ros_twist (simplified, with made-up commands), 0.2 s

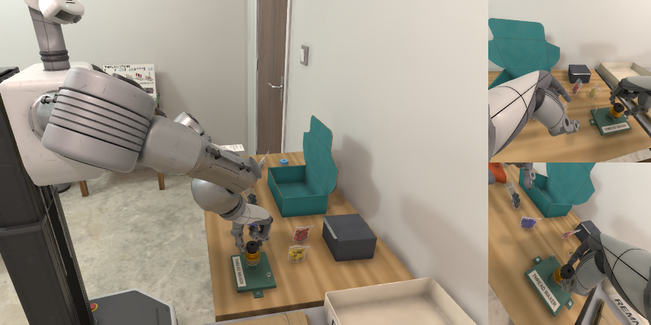R 472 -357 94, 0 1 -100, 97 26 0, 19, tips 15 26 134, 16 76 135, 7 47 71, -11 45 63. L 471 -168 164, -3 -63 -78, -100 5 0, 28, tips 14 -20 134, 16 -82 135, 7 -47 81, -11 -43 71. Base. Camera 260 -990 636, 27 87 -42, 95 -30 -1

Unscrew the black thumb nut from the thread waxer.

right_twist: {linear: {x: 0.003, y: 0.003, z: -0.001}, angular: {x: -0.03, y: 0.01, z: -0.98}}
right_gripper: {position: 0.020}
right_thumb: {thumb_x: -0.002, thumb_y: -0.007, thumb_z: 0.000}
right_index: {index_x: 0.000, index_y: 0.000, index_z: 0.000}
right_middle: {middle_x: 0.000, middle_y: 0.000, middle_z: 0.000}
right_ring: {ring_x: 0.000, ring_y: -0.005, ring_z: 0.005}
left_twist: {linear: {x: 0.000, y: 0.000, z: 0.000}, angular: {x: 0.00, y: 0.00, z: 0.00}}
left_gripper: {position: 0.028}
left_thumb: {thumb_x: 0.000, thumb_y: 0.000, thumb_z: 0.000}
left_index: {index_x: 0.000, index_y: 0.000, index_z: 0.000}
left_middle: {middle_x: 0.000, middle_y: 0.000, middle_z: 0.000}
left_ring: {ring_x: 0.000, ring_y: 0.000, ring_z: 0.000}
cmd_vel: {linear: {x: 0.000, y: 0.000}, angular: {z: 0.00}}
